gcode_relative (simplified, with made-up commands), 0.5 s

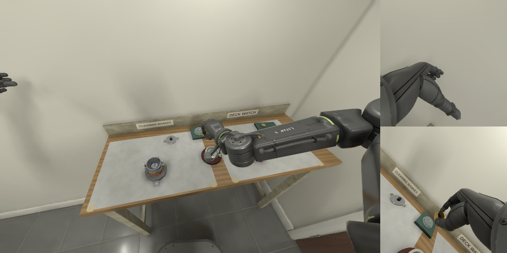R 491 -73 142, 49 15 -86, 80 30 52, 8, tips 13 25 104, 13 54 105, 5 37 53, -9 36 47, -18 35 43. L 500 501 367, 79 -58 -22, -58 -81 3, 81, tips 13 10 103, 18 -89 104, 3 -90 105, -11 -90 102, -24 -88 86. Base. Camera 135 -2 519, 72 -2 -69, -3 -100 0

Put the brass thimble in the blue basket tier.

T1 G91 G1 X-41.9 Y103.7 Z-2.4 A-5.4 B14.8 C11.8 S0.0
T2 G91 G1 X0.0 Y0.4 Z-0.1
